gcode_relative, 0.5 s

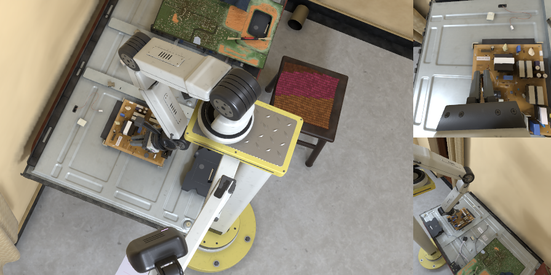R 335 -10 88, 73 10 -68, 14 -99 0, 5. Camera 136 647 1963, 0 -37 -93, -93 -34 14

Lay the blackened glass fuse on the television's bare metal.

G91 G1 X4.8 Y-9.2 Z6.1 A0.0 B0.0 C0.0 S4.5
